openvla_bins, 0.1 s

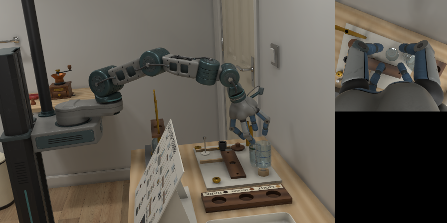R 323 83 1513, 42 81 40, -29 54 -79, 62, tips 0 -41 158, 40 0 157, 0 40 158, -40 0 157. Base. Camera 692, -8 -95 -29

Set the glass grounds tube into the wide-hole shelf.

128 130 128 129 128 128 99 128 128 128 128 128 128 128 128 128 128 128 128 128 128 128
